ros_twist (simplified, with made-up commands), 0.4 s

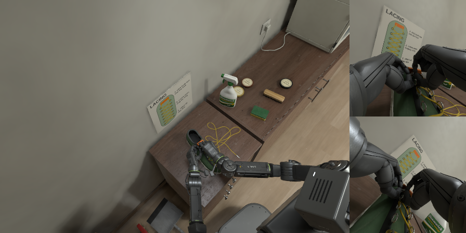R 576 10 110, 73 -5 -68, 68 9 72, 0, tips 15 32 91, 17 43 92, 6 37 56, -8 35 50, -18 34 45. L 579 24 102, 34 -89 -31, -87 -17 -47, 0, tips 14 -31 90, 16 -45 91, 5 -37 62, -8 -33 55, -18 -33 50. Base. Camera 193 322 1295, 46 -22 -86, -59 -80 -10

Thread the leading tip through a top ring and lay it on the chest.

right_twist: {linear: {x: 0.001, y: 0.001, z: 0.000}, angular: {x: 0.00, y: 0.00, z: 0.00}}
right_gripper: {position: 0.000}
right_thumb: {thumb_x: 0.000, thumb_y: 0.000, thumb_z: -0.001}
right_index: {index_x: 0.000, index_y: 0.003, index_z: -0.001}
right_middle: {middle_x: 0.000, middle_y: 0.000, middle_z: 0.000}
right_ring: {ring_x: -0.001, ring_y: 0.001, ring_z: 0.000}
right_little: {little_x: 0.000, little_y: 0.002, little_z: 0.000}
left_twist: {linear: {x: 0.000, y: 0.000, z: 0.000}, angular: {x: 0.00, y: 0.00, z: 0.00}}
left_gripper: {position: 0.000}
left_thumb: {thumb_x: 0.000, thumb_y: -0.009, thumb_z: -0.005}
left_index: {index_x: 0.001, index_y: 0.002, index_z: -0.002}
left_middle: {middle_x: 0.000, middle_y: 0.001, middle_z: -0.007}
left_ring: {ring_x: 0.000, ring_y: 0.000, ring_z: -0.007}
left_little: {little_x: 0.001, little_y: 0.000, little_z: -0.005}
cmd_vel: {linear: {x: 0.000, y: 0.000}, angular: {z: 0.000}}
